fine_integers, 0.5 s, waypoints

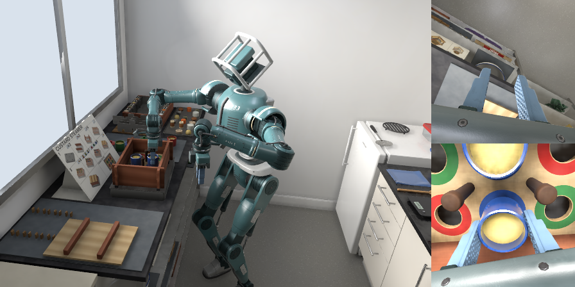R 427 -178 930, 1 -1 -100, -45 -89 0, 55. L 448 302 1087, 0 0 -100, 37 93 0, 34. Base. Camera 1108 1329 1838, -52 -73 -44, -83 55 6
42722,-17769,92954,30517,-7266,169,5541,44849,30227,108669,-5919,-30828,18,3440,0,0,0

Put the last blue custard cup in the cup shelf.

42709,-17749,92206,30513,-7251,150,7041,44832,30226,108677,-5922,-30829,17,3440,4,14,0
